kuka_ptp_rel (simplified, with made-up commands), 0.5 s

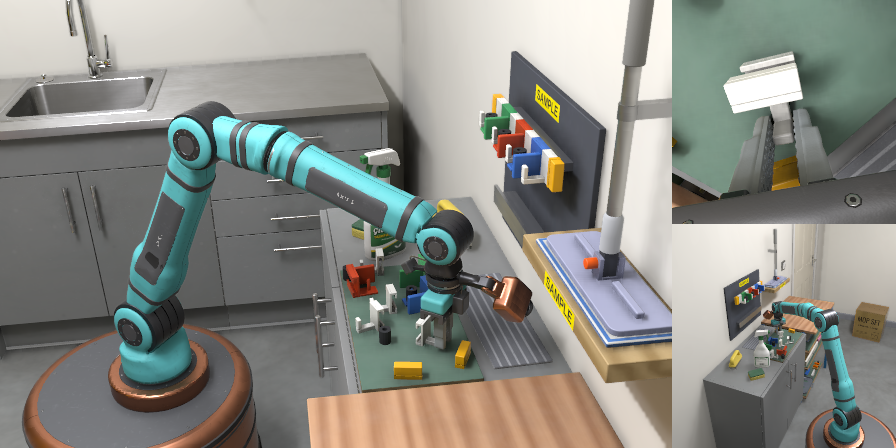R joints 37 22 85 0 73 1, 700 -486 832, 0 0 -100, 62 78 0, 17. Base. Camera 384 -1684 1730, 9 88 -46, 99 -12 -5

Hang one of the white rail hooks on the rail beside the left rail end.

PTP_REL {A1 0.03, A2 0.42, A3 -0.59, A4 0.00, A5 1.21, A6 -0.08}
GRIP(21.9)
